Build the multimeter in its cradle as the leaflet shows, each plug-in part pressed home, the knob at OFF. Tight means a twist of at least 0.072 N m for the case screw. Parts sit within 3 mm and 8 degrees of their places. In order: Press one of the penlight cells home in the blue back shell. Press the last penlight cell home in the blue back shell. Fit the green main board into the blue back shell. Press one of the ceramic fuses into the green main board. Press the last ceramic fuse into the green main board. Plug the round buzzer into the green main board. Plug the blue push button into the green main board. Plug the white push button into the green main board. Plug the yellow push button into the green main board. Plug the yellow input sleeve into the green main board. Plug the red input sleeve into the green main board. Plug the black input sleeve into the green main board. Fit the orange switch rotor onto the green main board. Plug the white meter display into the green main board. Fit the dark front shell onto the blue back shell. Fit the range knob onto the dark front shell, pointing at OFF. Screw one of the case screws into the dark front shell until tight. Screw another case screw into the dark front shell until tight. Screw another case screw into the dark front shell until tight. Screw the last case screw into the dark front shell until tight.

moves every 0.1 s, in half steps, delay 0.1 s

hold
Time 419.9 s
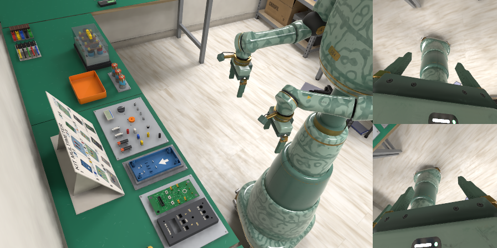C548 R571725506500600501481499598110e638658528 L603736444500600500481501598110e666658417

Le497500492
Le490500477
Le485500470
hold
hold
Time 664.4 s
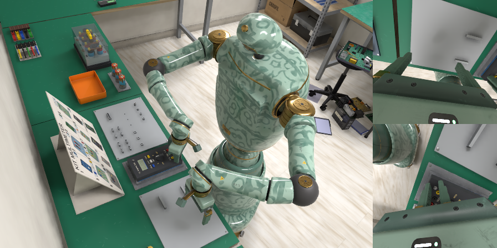C548 R514781448500600500470500405019e484715513 L533765383501600500451500587110e602701368

R499500506500398500500
R499500506500400500500
R498498504500410500500
R500500504500432500481
R500500502500488502500
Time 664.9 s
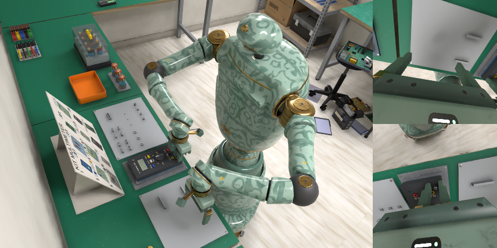C548 R514781450500600500558500419019e485721515 L533765383501600500451500587110e602701368

R502500498500546502500
R502498496500582500500
R502498496500598500500
R503500494500602500500e501482492
R500498496500604500500
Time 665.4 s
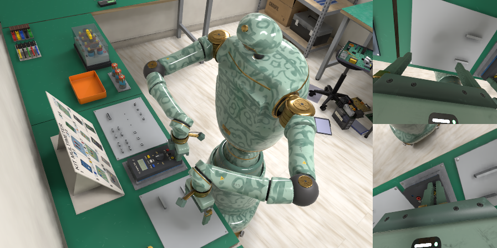C548 R514781449500600500522500402008e484718514 L533765383501600500451500587110e602701368

R500498496500604500500
R498500496500604500500
R498498496500604500500
R496498496500598502500
R498498498500574502500
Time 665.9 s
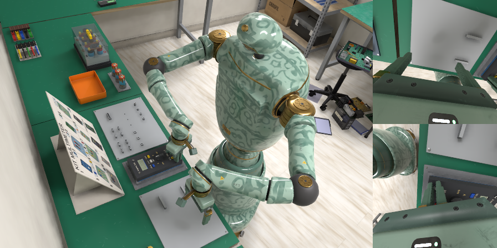C548 R514781448500600500431500428008e484712512 L533765383501600500451500587110e602701368

R498498500500540500511
R502498500500490500500
R504498502500446500500
R504500504500416500500
R504500504500402500500
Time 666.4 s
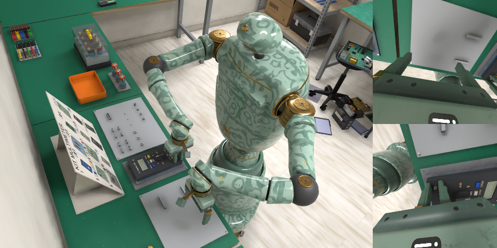C548 R514781448500600501420500440019e485710511 L533765383501600500451500587110e602701368

R504500504500398500500
R503500506500396500500
R501498506500396500500
R499498508500396500500
R499500506500396500500e501530512
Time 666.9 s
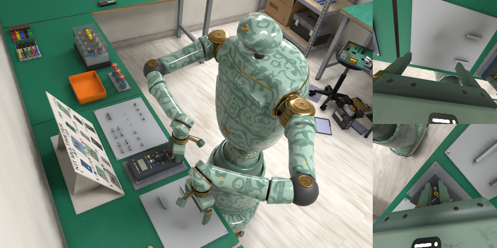C548 R515781449500600501503501400019e485716513 L533765383501600500451500587110e602701368

R499500506500402500500
R498500504500426500500
R498498502500460500481
R502500500500510500500
R502498498500554500500
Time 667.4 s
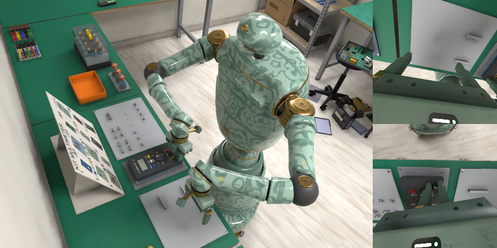C548 R514781450500600500570500428008e485722516 L533765383501600500451500587110e602701368

R504498496500584500500
R503498494500598500500
R503498494500602500500
R500498496500598502500
R500498496500576502500
